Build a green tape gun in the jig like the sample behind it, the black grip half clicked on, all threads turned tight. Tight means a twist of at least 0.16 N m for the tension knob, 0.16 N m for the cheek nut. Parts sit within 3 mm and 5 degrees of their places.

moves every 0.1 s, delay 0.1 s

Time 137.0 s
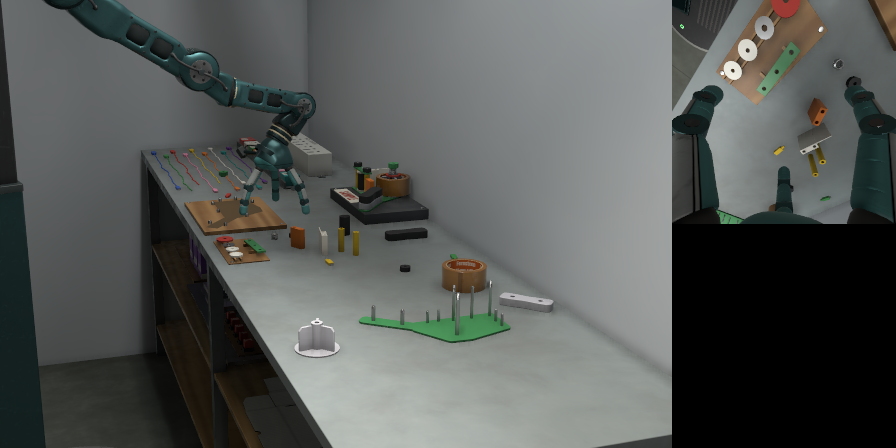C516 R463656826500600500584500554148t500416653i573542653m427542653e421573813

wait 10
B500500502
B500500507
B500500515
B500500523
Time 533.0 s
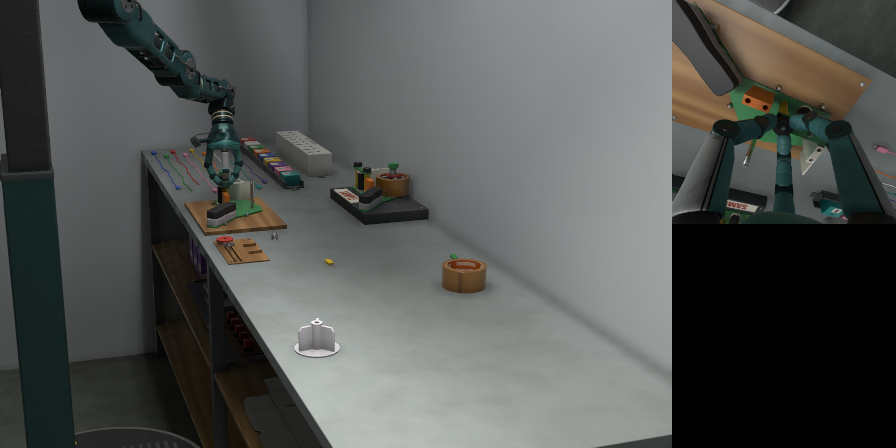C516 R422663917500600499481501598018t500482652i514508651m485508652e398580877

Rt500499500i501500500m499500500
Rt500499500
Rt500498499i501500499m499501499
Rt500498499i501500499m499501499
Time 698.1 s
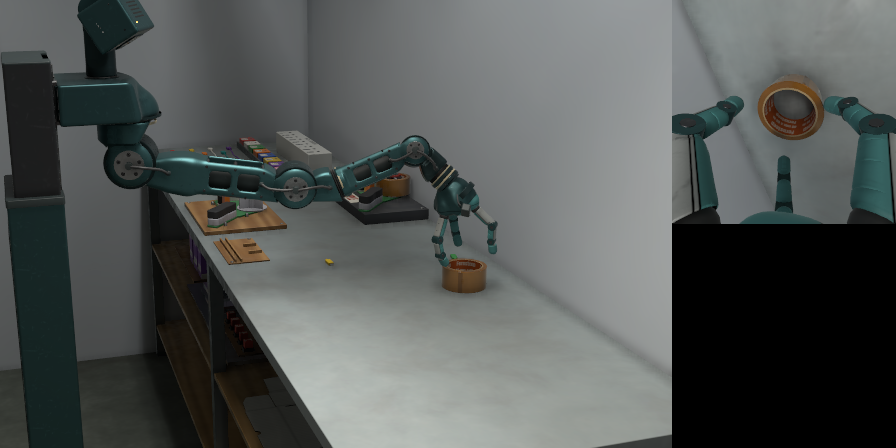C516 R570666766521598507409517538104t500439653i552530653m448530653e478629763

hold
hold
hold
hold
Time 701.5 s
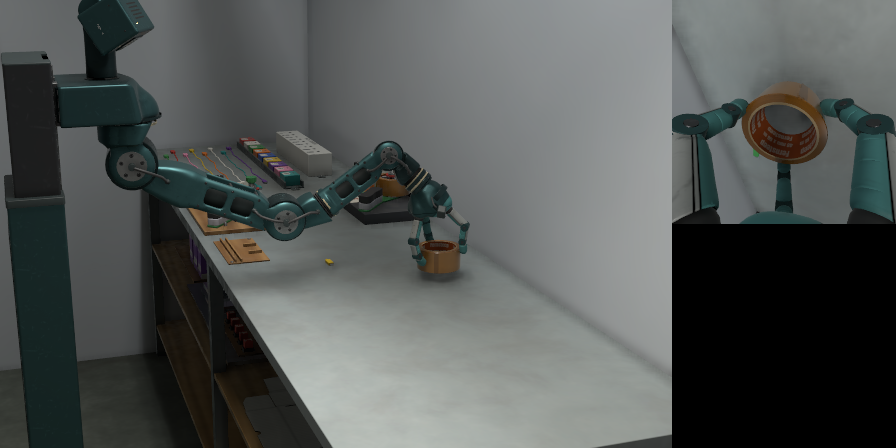C516 R553669786520597509405517527093t500446652i547527652m452527653e470650773

R458489550500492501500
R459489550500492501500
R459488550500492501500
R459488550500492501500
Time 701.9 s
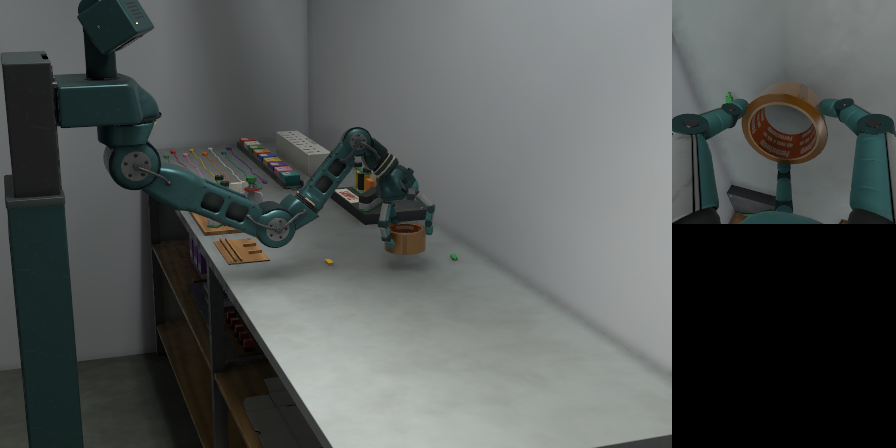C516 R535665807519598511403517516093t500446652i547527652m452527653e463656784

R459488550500492500500
R459489550500492500500
R459489549500492501500
R459489549500492501500
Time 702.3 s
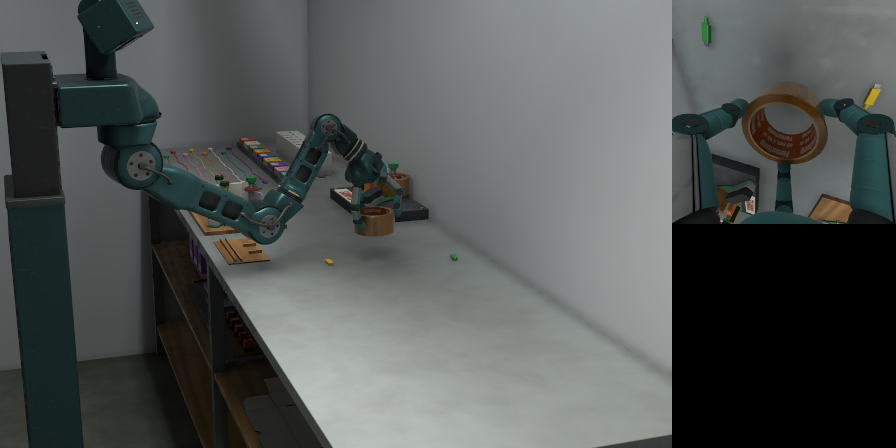C516 R518660827518598513402517505093t500446652i547527652m452527653e455657797

R459488549500492501500
R459488549500491500500
R459488549500492500500
R459489549501492501500
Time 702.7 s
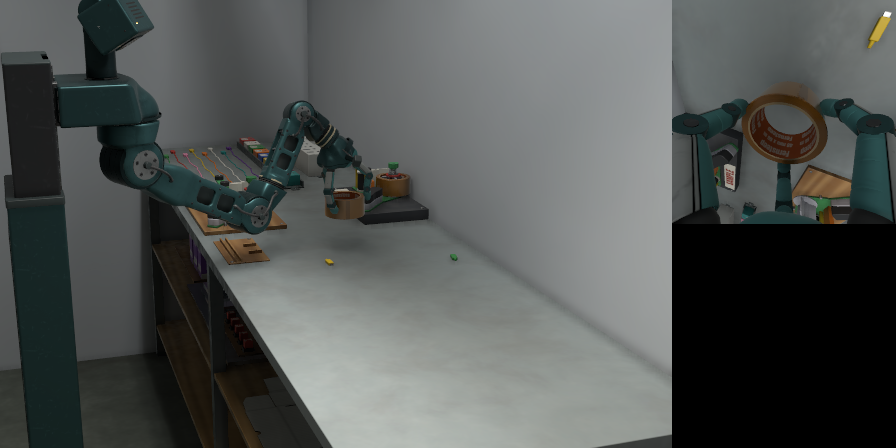C516 R501655848516598514402517493093t500446652i547527652m452527653e446654809

R459489549501492501500
R460489548500492500500i470484494m529484494
R460488549500492500500i470484494m529484494
R459488550500492500500i470484494m529484494
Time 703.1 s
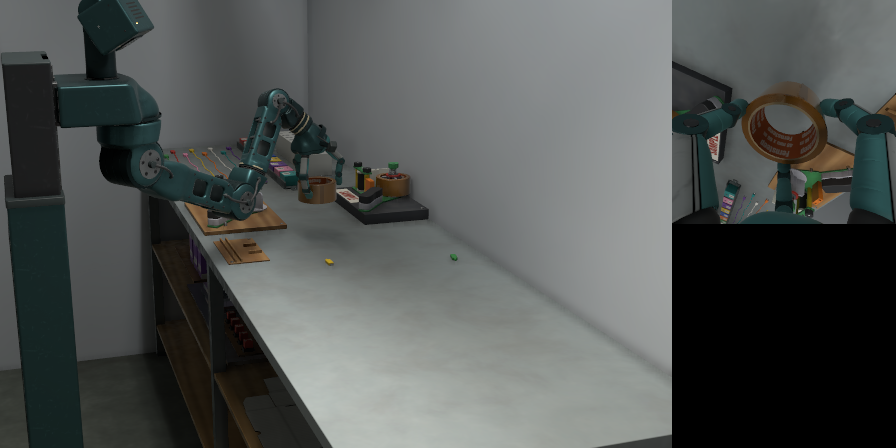C516 R483651868514598516403517482093t500446652i547527652m452527653e436649821

R459488549501492500500i470484494m529484494
R459489548501492500500i470484494m529484494
R460488548501492500500i470484494m529484494
R459488549500492500500i470485494m529484494
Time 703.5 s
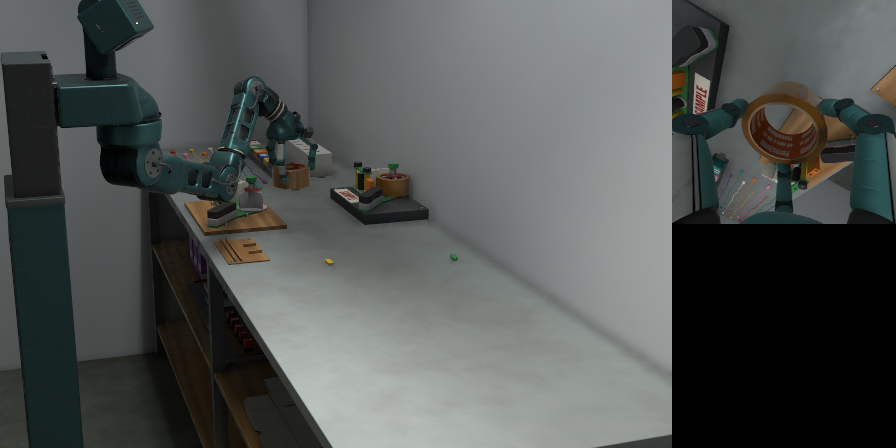C516 R466646889512598518406517471093t500446652i547527652m452527653e425640830

R459488549500492500500i470485494m529484494
R459489549501491500500i470485494m529484494
R461491547501492500500i470485494m529484494
R467498539501493500500i470485494m529484494
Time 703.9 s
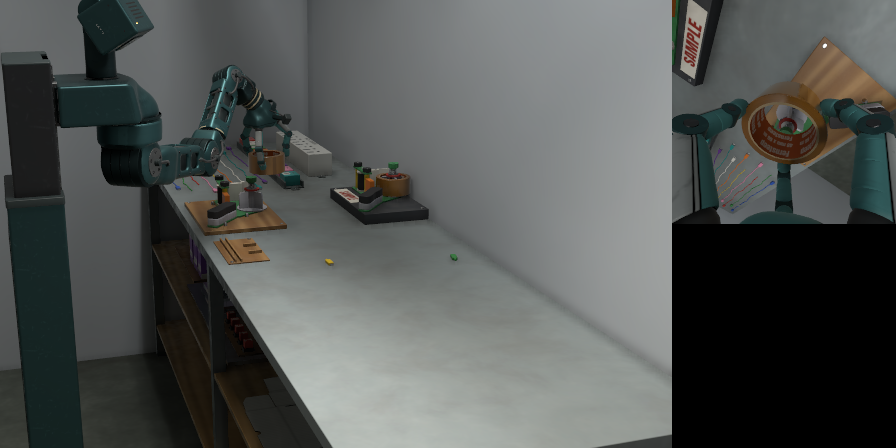C516 R448642909509598519410516460093t500446652i547527652m452527653e414624837

R475507530501495500500i470485493m529485494
R487522517i470485493m529485494
R496532507i470485494m529485494
R501533501i470485494m529485494
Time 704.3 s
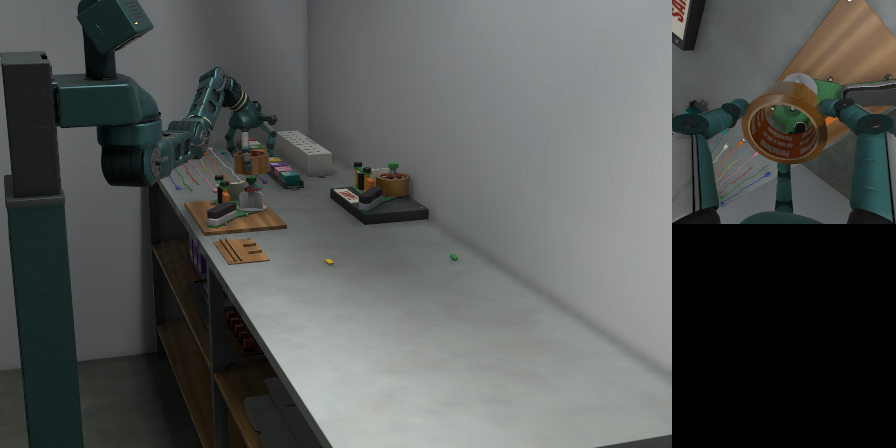C516 R441650918509598519412517456093t500446652i547527652m452527652e410622839

R501525500i470485493m530485494
R501515499i470485493m530485494
R500508499i470485493m530485494
R500503499i470485493m530485494
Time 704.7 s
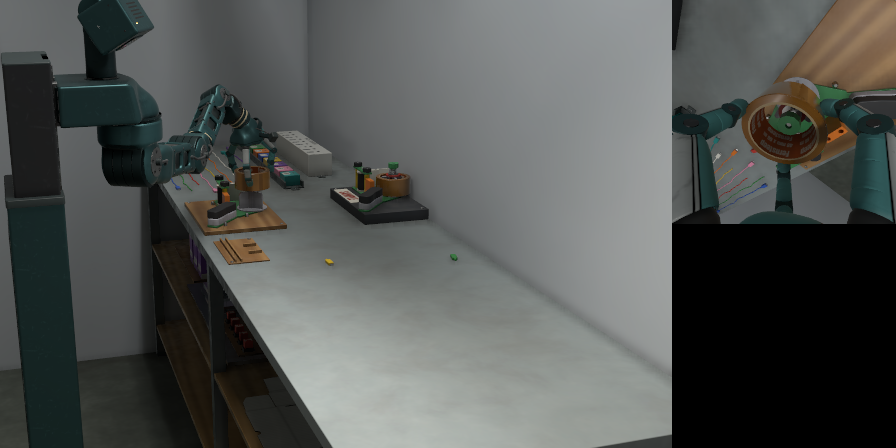C516 R441658918509598520412517456093t500446652i547527652m452527653e410628838

R500502500i470485493m530485494
Ri470485493m530485494
Ri470485493m530485494
Ri470485493m530485494
Ri470485493m530485494
Ri470485493m530485494
Ri470485493m530485494
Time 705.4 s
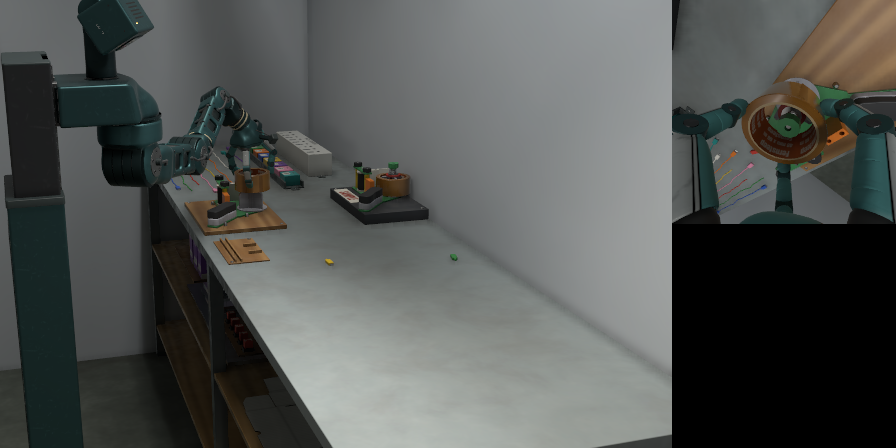C516 R441658918509598520412517456093t500446652i547527652m452527653e410628838

Ri470485493m530485494
Ri470485493m530485494
R500500499i470485493m530485494
R499501498499499500500i470485493m530485494
R498502497i470486493m530485494
R498503497i470486493m530485494
R499504498i470486493m530485494
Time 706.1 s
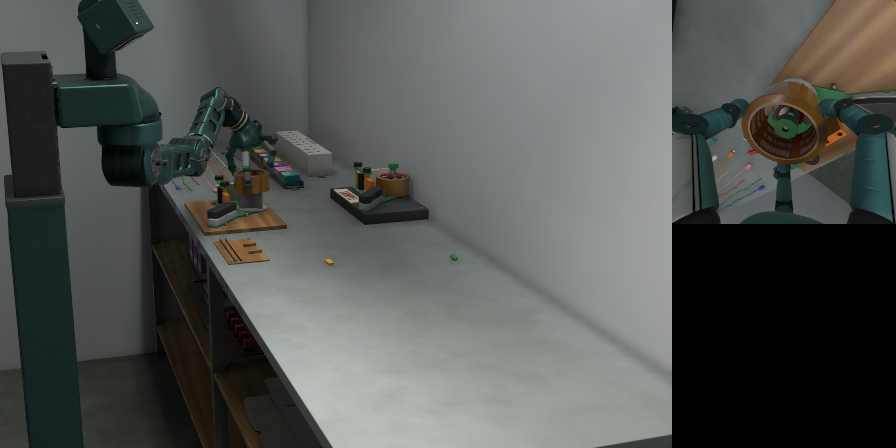C516 R441659917508598519412516455093t500446652i547527652m452527653e409630837

R500504499i470486493m530485494
R500505500i470486493m530485494
R500511500i469486493m530485494
R500517499i469486493m530485494
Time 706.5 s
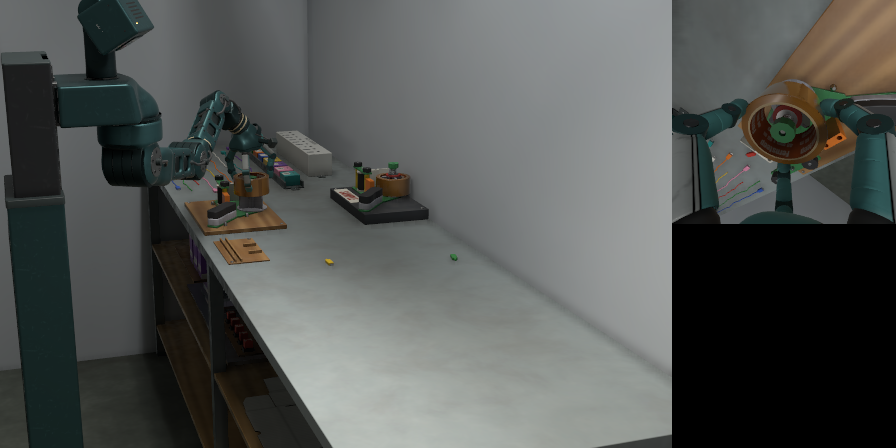C516 R441662917508598519412516455093t500446652i547527652m452527653e409632837

R500521499i469486493m530485494
R500520500i469486493m530485494
R500515500i469486493m530485494
R500508500i469486493m530485494
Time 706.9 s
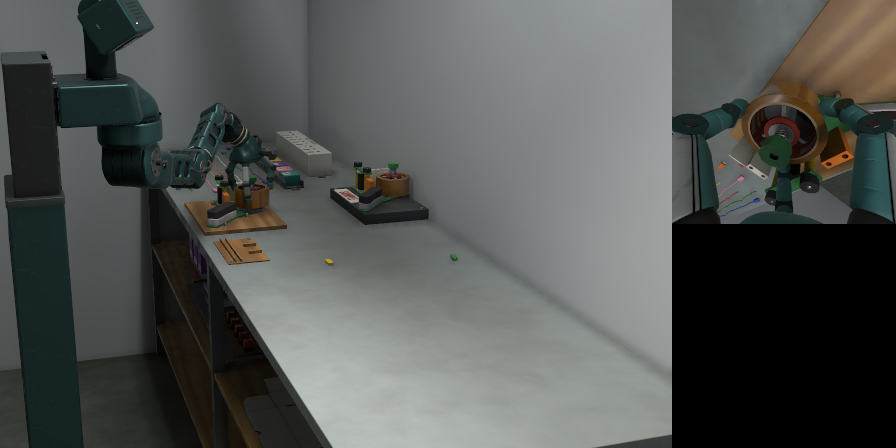C516 R441671917508598519412516455093t500446652i547527652m452527653e409637836

Ri469486493m530485494
Ri469486493m530486494
Ri469486493m530486494
Ri469486493m530486494
R500501500t500516498i477489496m523489497
Rt500505500i492496500m508496500
Rt500499500i501500500m499500500
Rt500499500
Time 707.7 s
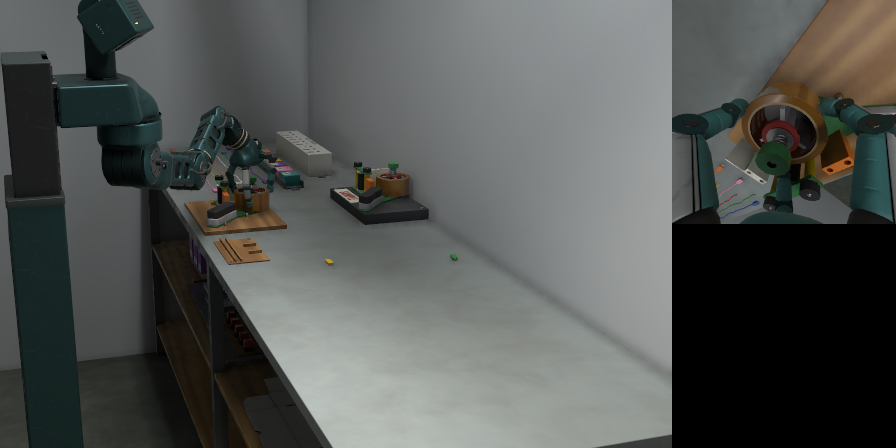C516 R441671917508598519412516455097t500443652i549528652m451528653e409637836

Rt500499500i501501500m499501500
Rt500498500i502501500m498501500
Rt500497500i503502500m497502500
hold
R500499500m499501500
hold
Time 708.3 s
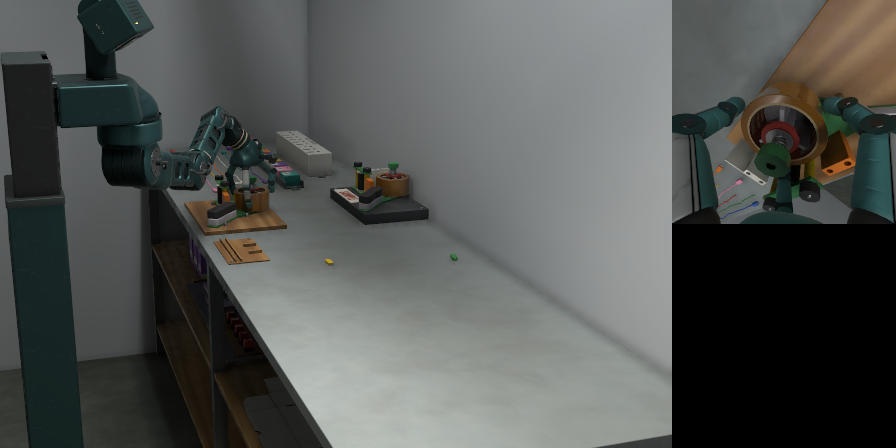C516 R441672917508598519412516455103t500440652i552530652m448530653e409637836

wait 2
R500491499
R499481499
R498467498
R495456495
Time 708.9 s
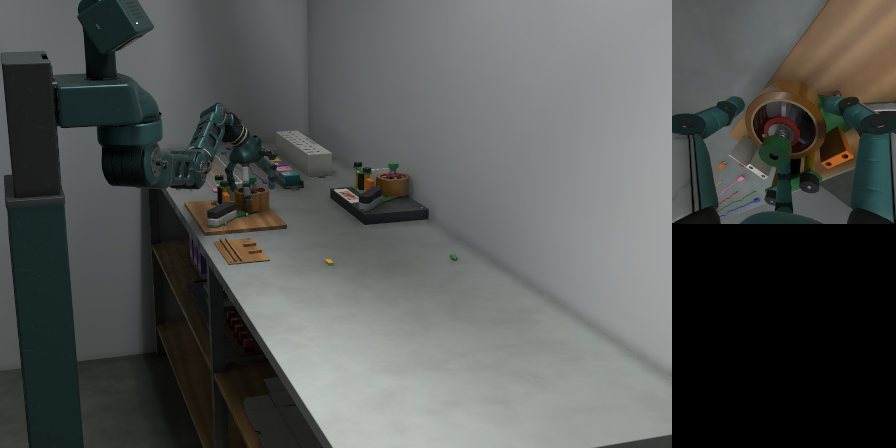C516 R440667916508598519412516455104t500440652i552530652m448530653e409634837

R490448489
R484448483
R476457475
R470468469
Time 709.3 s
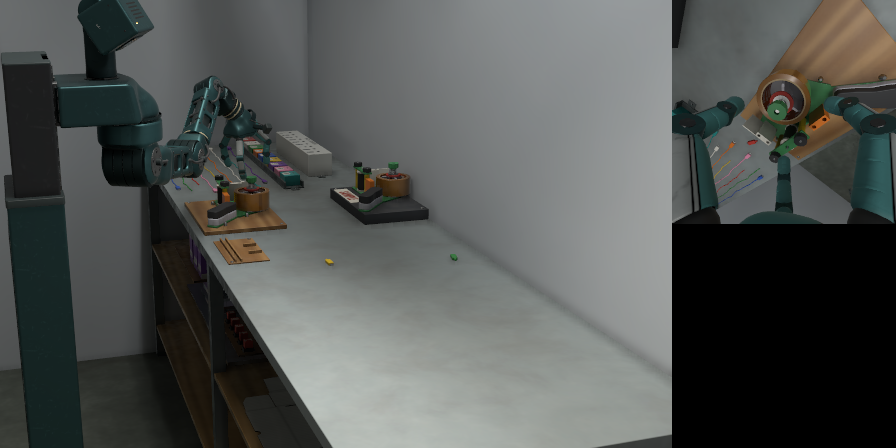C516 R436646911509598520412517455104t500440652i552530652m448530653e406630838

R470481468
R475488473
R484498482
R492504491
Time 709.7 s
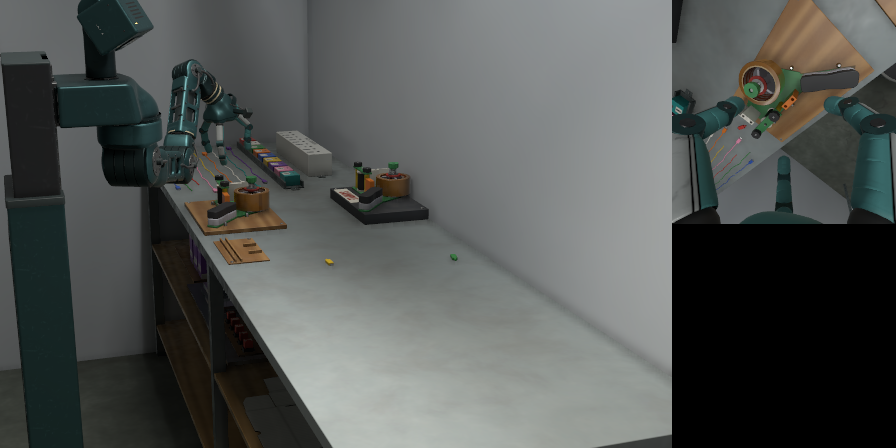C516 R424637899509598520412517455104t500440652i552530652m448530653e400635837

R498505497
hold
R500501500
hold
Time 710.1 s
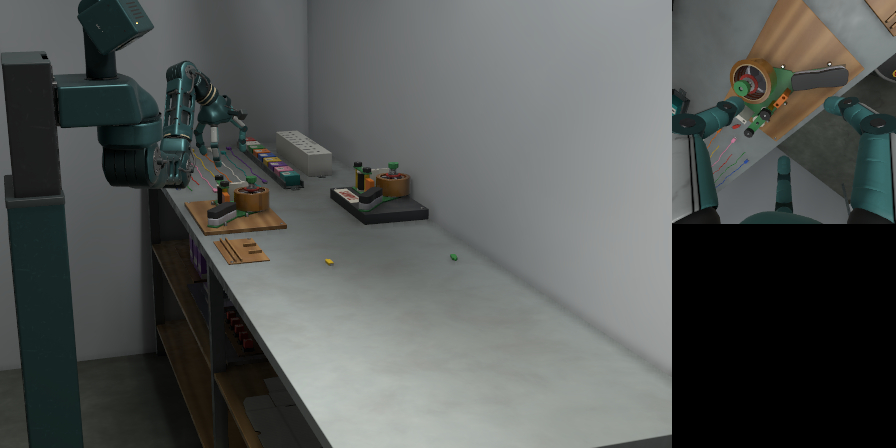C516 R423639898509598519412516455104t500440652i552530652m448530653e400637837

hold
hold
hold
hold
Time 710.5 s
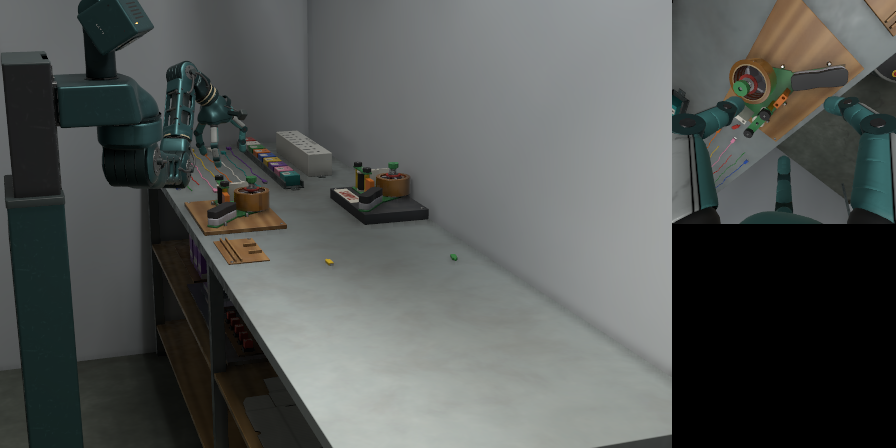C516 R423639898508598519412516455104t500440652i552530652m448530653e400637837

hold
hold
hold
